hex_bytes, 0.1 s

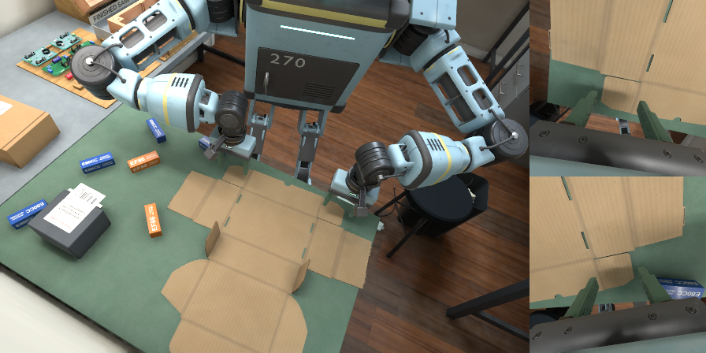R -4 722 535, 6 100 -2, -93 6 36, 66. L 290 724 423, -6 100 2, -93 -6 36, 66. Base. Camera 777, 10 82 57, 99 -12 0

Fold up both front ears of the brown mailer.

7F68118BD8008008006708067FD8BF80080080065F800800800
